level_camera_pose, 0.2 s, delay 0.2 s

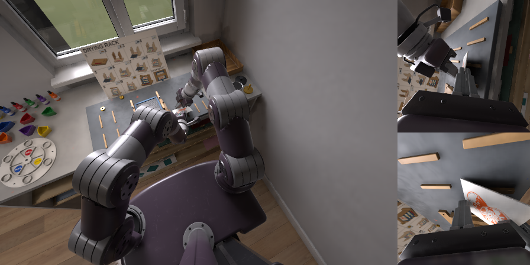R -124 745 567, -50 87 6, 41 29 -86, 0. L -82 720 499, 3 47 88, 21 86 -47, 2. Base. Camera 786, 0 89 46, 100 0 0
R469686392450587506541529414000 L480680375503547588521586453002 B500500500

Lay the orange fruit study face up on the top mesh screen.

R469678393450587505542529414000 L480680374503547588521586454000
